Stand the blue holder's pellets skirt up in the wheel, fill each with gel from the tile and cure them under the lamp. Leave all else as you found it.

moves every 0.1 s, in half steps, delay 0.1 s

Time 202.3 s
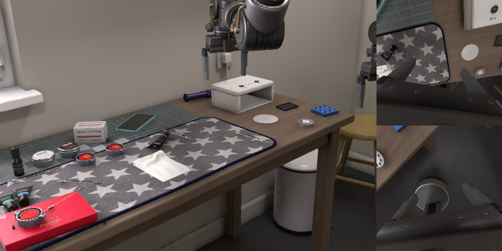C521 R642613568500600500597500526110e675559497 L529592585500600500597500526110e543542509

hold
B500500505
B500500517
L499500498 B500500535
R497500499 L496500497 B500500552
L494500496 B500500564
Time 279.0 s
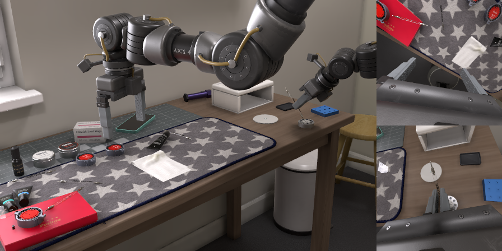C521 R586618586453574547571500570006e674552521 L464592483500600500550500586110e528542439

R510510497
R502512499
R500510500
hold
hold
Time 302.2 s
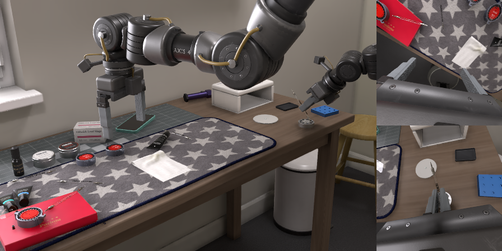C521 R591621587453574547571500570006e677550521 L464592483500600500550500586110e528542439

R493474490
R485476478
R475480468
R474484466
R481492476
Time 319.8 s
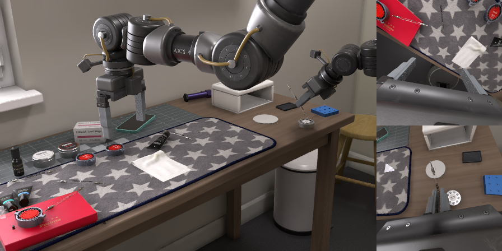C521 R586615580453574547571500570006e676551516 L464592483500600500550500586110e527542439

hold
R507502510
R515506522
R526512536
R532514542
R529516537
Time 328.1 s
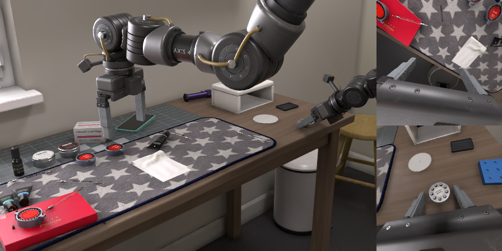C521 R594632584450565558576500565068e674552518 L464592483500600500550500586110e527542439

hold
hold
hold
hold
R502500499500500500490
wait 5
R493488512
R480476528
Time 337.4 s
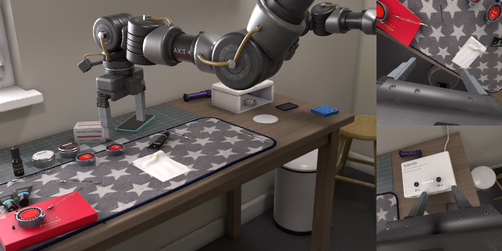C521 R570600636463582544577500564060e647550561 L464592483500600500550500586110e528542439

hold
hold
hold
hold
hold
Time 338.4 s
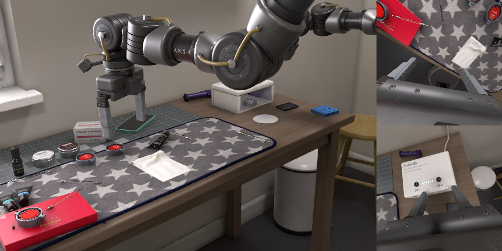C521 R570600636463582544577500564060e647550561 L464592483500600500550500586110e528542439

hold
hold
hold
hold
hold
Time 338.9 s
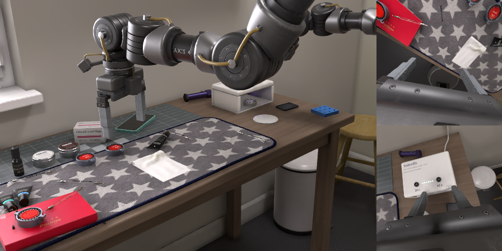C521 R570600636463582544577500564060e647550561 L464592483500600500550500586110e528542439

hold
hold
hold
hold
hold
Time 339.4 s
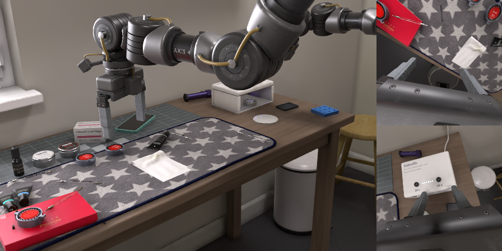C521 R570600636463582544577500564060e647550561 L464592483500600500550500586110e528542439

hold
hold
hold
hold
hold
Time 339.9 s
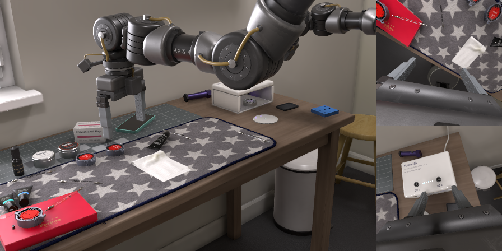C521 R570600636463582544577500564060e647550561 L464592483500600500550500586110e528542439

hold
hold
hold
hold
hold
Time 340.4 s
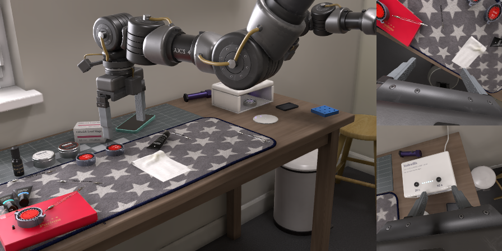C521 R570600636463582544577500564060e647550561 L464592483500600500550500586110e528542439

hold
hold
hold
hold
hold
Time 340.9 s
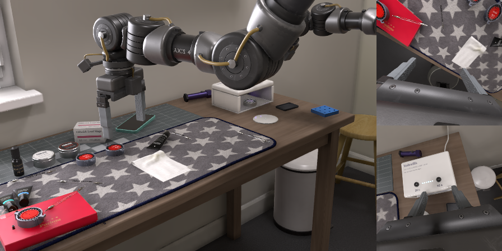C521 R570600636463582544577500564060e647550561 L464592483500600500550500586110e528542439

hold
hold
hold
hold
hold
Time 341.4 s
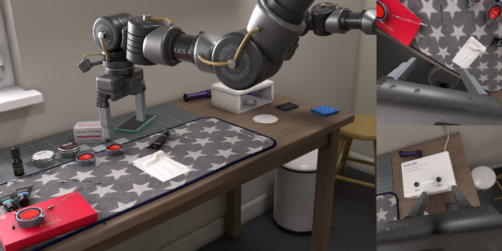C521 R570600636463582544577500564060e647550561 L464592483500600500550500586110e528542439

hold
hold
hold
hold
hold
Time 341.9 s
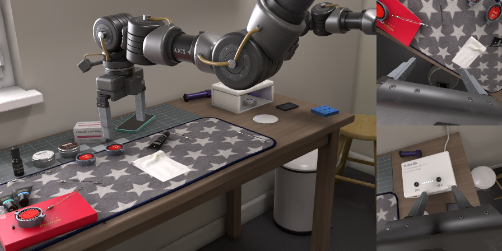C521 R570600636463582544577500564060e647550561 L464592483500600500550500586110e528542439

hold
hold
hold
hold
hold
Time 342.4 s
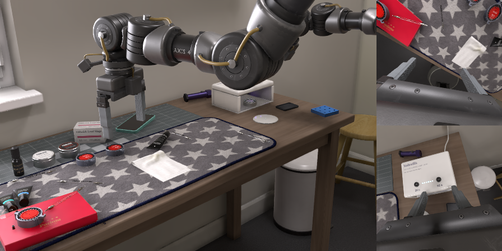C521 R570600636463582544577500564060e647550561 L464592483500600500550500586110e528542439

hold
hold
hold
hold
hold
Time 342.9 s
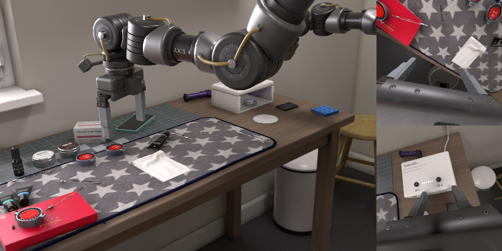C521 R570600636463582544577500564060e647550561 L464592483500600500550500586110e528542439

hold
hold
hold
hold
hold
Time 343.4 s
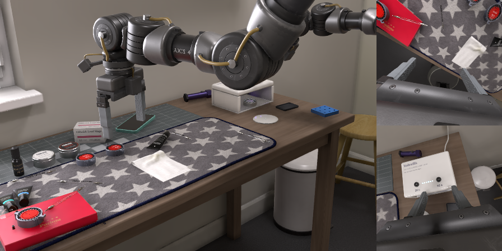C521 R570600636463582544577500564060e647550561 L464592483500600500550500586110e528542439

hold
hold
hold
hold
hold
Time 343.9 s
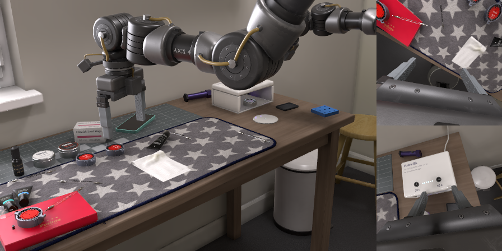C521 R570600636463582544577500564060e647550561 L464592483500600500550500586110e528542439

hold
hold
hold
hold
hold
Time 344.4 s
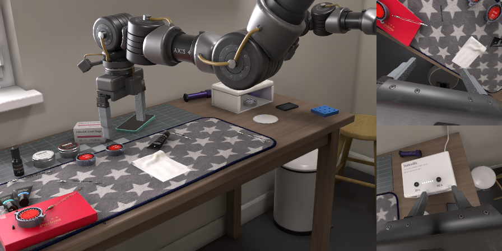C521 R570600636463582544577500564060e647550561 L464592483500600500550500586110e528542439

hold
hold
hold
hold
hold
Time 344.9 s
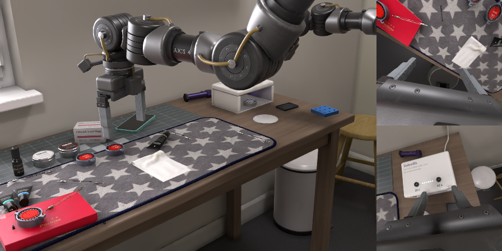C521 R570600636463582544577500564060e647550561 L464592483500600500550500586110e528542439

hold
hold
hold
hold
hold
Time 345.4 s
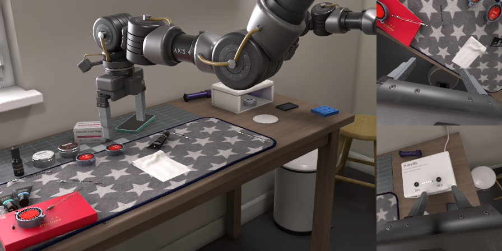C521 R570600636463582544577500564060e647550561 L464592483500600500550500586110e528542439

hold
hold
hold
hold
hold
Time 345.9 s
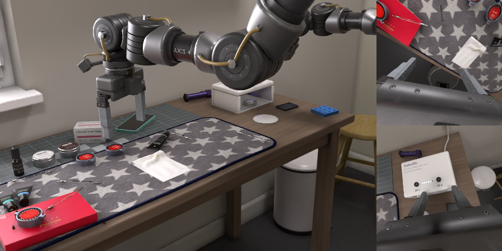C521 R570600636463582544577500564060e647550561 L464592483500600500550500586110e528542439

hold
hold
hold
hold
hold
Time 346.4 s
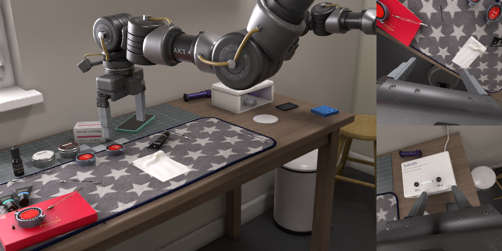C521 R570600636463582544577500564060e647550561 L464592483500600500550500586110e528542439

hold
hold
hold
hold
hold
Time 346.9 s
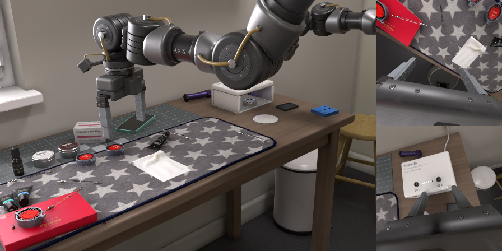C521 R570600636463582544577500564060e647550561 L464592483500600500550500586110e528542439

hold
hold
hold
hold
hold
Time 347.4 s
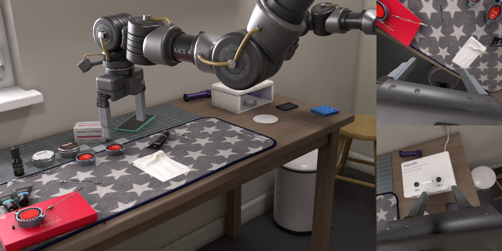C521 R570600636463582544577500564060e647550561 L464592483500600500550500586110e528542439

hold
hold
hold
hold
hold
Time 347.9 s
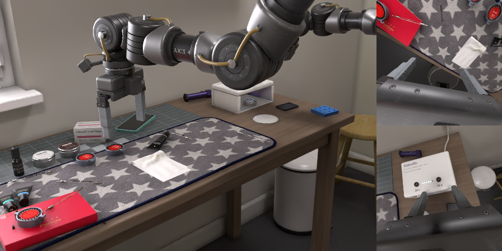C521 R570600636463582544577500564060e647550561 L464592483500600500550500586110e528542439

hold
hold
hold
hold
hold
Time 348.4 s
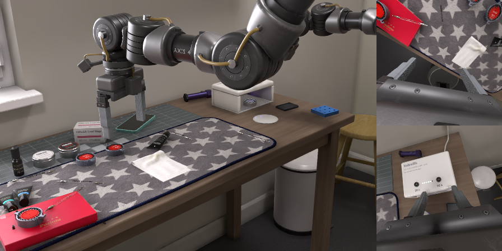C521 R570600636463582544577500564060e647550561 L464592483500600500550500586110e528542439

hold
hold
hold
hold
hold
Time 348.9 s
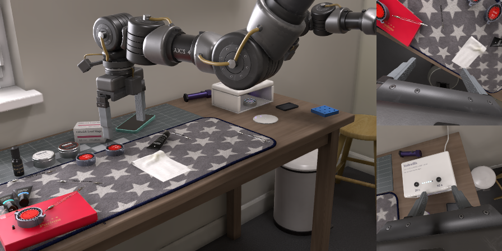C521 R570600636463582544577500564060e647550561 L464592483500600500550500586110e528542439

hold
hold
hold
hold
hold
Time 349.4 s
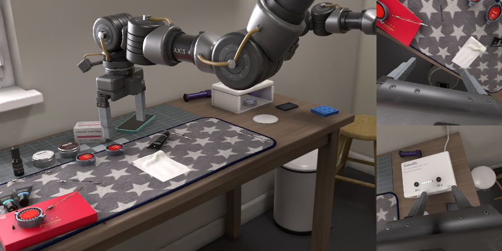C521 R570600636463582544577500564060e647550561 L464592483500600500550500586110e528542439

hold
hold
hold
hold
hold
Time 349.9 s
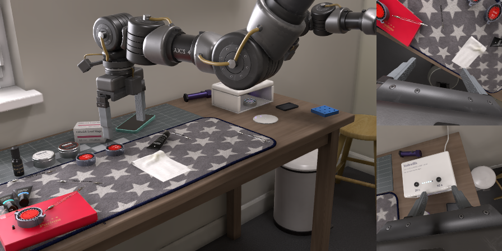C521 R570600636463582544577500564060e647550561 L464592483500600500550500586110e528542439

hold
hold
hold
hold
hold
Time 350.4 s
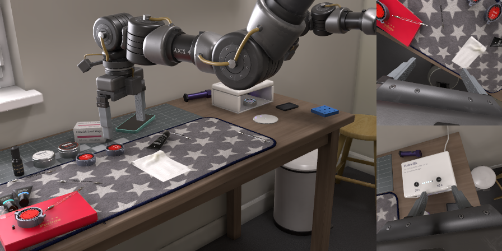C521 R570600636463582544577500564060e647550561 L464592483500600500550500586110e528542439

hold
hold
hold
hold
hold
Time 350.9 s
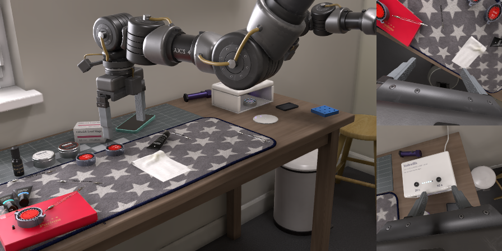C521 R570600636463582544577500564060e647550561 L464592483500600500550500586110e528542439

hold
hold
hold
hold
hold
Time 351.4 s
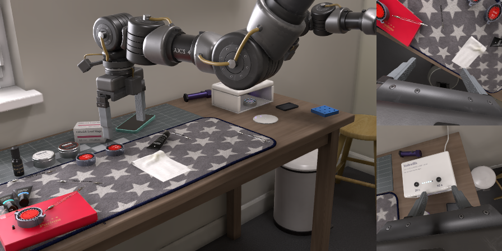C521 R570600636463582544577500564060e647550561 L464592483500600500550500586110e528542439

hold
hold
hold
hold
hold
